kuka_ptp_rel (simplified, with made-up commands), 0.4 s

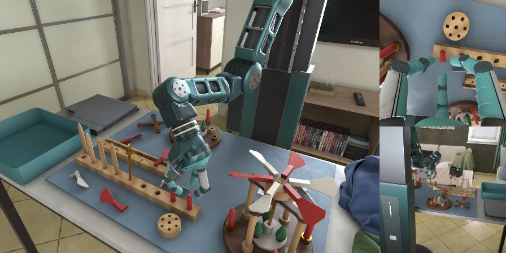R joints 17 19 82 40 -96 100, 498 -51 108, 0 0 -100, -35 -94 0, 33, tips 0 -25 152, 22 12 153, -22 12 153. Torso joints 777. Base. Camera 892 179 566, -74 -43 -52, -51 86 1

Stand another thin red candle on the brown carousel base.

PTP_REL {A1 -0.26, A2 0.22, A3 -0.50, A4 -0.26, A5 0.01, A6 0.04}
GRIP(29.1)
SET_thumb({thumb_x 0.0, thumb_y 3.0, thumb_z 0.0})
SET_index({index_x -3.0, index_y -1.8, index_z -0.1})
SET_middle({middle_x 2.9, middle_y -2.0, middle_z 0.0})
